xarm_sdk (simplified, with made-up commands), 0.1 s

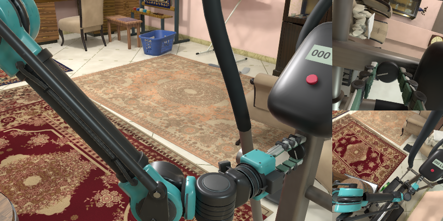R 957 388 950, 44 90 0, -5 2 100, 42. Camera 965 -298 1344, -39 82 -43, 90 43 0
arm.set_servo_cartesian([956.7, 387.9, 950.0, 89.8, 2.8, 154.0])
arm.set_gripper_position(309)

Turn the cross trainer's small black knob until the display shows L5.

arm.set_servo_cartesian([954.1, 387.4, 950.5, 90.1, 2.4, 154.5])
arm.set_gripper_position(515)
